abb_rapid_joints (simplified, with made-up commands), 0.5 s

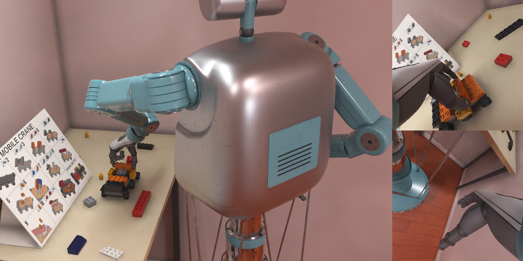R joints -50 14 -4 123 -2 -52 -10, 93 -275 -12, -28 -30 -91, 87 33 -38, 96, tips 15 -12 123, 21 106 124, 4 106 125. L joints 75 12 -119 73 -135 73 -51, 513 139 70, 1 -1 -100, -73 -68 0, 39, tips 14 -8 125, 14 -80 125, 7 -44 63. Torso joints 435. Base. Camera -894 822 982, 73 -52 -45, -59 -81 -1
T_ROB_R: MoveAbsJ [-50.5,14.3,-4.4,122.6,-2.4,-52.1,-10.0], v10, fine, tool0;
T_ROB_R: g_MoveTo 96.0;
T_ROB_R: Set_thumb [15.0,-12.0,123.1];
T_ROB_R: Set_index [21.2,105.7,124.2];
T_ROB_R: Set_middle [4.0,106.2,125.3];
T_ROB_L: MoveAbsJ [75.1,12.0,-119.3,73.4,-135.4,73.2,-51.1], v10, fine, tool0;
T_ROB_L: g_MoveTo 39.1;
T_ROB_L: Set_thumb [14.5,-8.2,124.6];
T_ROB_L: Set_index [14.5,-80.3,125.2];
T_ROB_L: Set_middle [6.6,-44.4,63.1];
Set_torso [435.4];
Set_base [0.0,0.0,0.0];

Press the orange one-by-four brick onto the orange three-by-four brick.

T_ROB_R: MoveAbsJ [-50.4,14.3,-4.4,122.6,-2.4,-52.2,-10.0], v10, fine, tool0;
T_ROB_R: Set_thumb [15.0,-11.9,123.1];
T_ROB_R: Set_index [21.2,105.6,124.3];
T_ROB_L: MoveAbsJ [74.3,11.4,-119.5,72.1,-135.7,72.6,-51.1], v20, fine, tool0;
T_ROB_L: g_MoveTo 24.1;
T_ROB_L: Set_thumb [16.2,-38.1,120.5];
T_ROB_L: Set_index [17.8,-51.6,119.2];
T_ROB_L: Set_middle [6.6,-44.4,63.0];
Set_base [0.1,-0.1,0.0];
